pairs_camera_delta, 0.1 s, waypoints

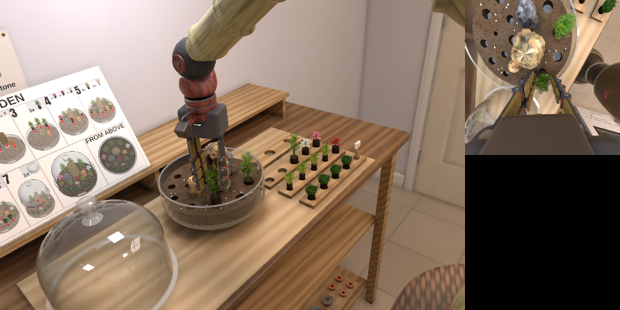R -45 55 857, 10 86 50, 93 10 -36, 38. Camera 644, -9 -86 -51

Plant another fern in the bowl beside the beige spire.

position x=+1 y=+11 z=+7 rotation rx=+0.1 ry=-0.1 rz=+0.1 grip=-7
